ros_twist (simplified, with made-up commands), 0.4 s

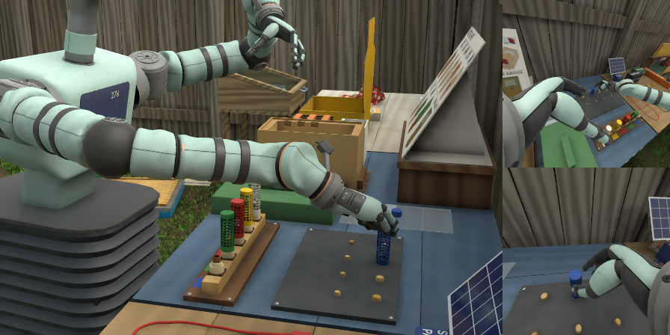R 755 -123 928, 25 63 -74, 93 -37 0, 21, tips 12 16 104, 13 62 105, 5 37 62. L 481 87 1185, -9 -78 -62, -99 2 13, 81, tips 13 10 103, 18 -89 104, 3 -89 105. Base. Camera 926 -1178 1351, -35 89 -29, 93 36 0

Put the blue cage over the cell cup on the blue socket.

right_twist: {linear: {x: 0.008, y: 0.017, z: -0.019}, angular: {x: 0.00, y: 0.00, z: 0.00}}
right_gripper: {position: 0.021}
right_thumb: {thumb_x: 0.000, thumb_y: 0.000, thumb_z: 0.000}
right_index: {index_x: 0.000, index_y: 0.000, index_z: 0.000}
right_middle: {middle_x: 0.000, middle_y: 0.000, middle_z: 0.000}
left_twist: {linear: {x: 0.000, y: 0.000, z: 0.000}, angular: {x: 0.00, y: 0.00, z: 0.00}}
left_gripper: {position: 0.081}
left_thumb: {thumb_x: 0.000, thumb_y: 0.000, thumb_z: 0.000}
left_index: {index_x: 0.000, index_y: 0.000, index_z: 0.000}
left_middle: {middle_x: 0.000, middle_y: 0.000, middle_z: 0.000}
cmd_vel: {linear: {x: 0.000, y: 0.000}, angular: {z: 0.000}}
